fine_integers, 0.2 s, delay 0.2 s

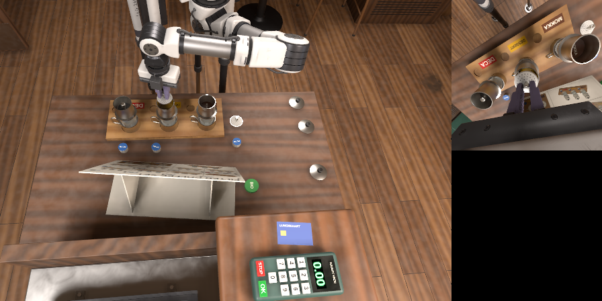R 406 -254 199, 1 0 -100, 65 76 0, 13. Base. Camera 980 -415 973, -35 28 -89, 49 87 7
40589,-25374,19946,10773,29432,-6,1275,0,0,0

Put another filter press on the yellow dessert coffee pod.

40730,-25375,17729,10775,29434,-8,865,-16,-18,0
